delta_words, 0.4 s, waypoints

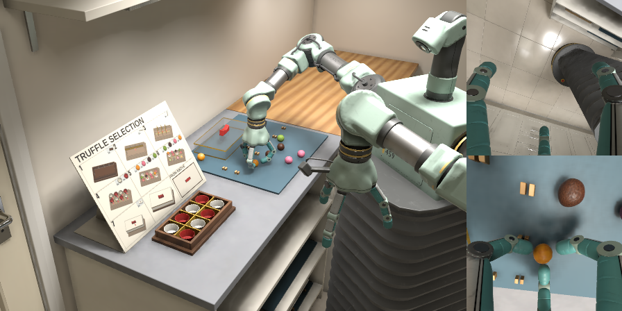R 76 916 1530, 0 100 0, 66 0 -76, 37, tips 0 -26 133, 23 13 132, -23 13 132. L 227 627 827, 0 100 0, -40 0 92, 142, tips 0 82 147, 71 -41 147, -71 -41 147. Base. Camera 1786, 0 50 87, 100 0 0

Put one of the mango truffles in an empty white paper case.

R right 0 close 11t500506500i495497500m505497500 L right 0 tipaway 0 B500500500
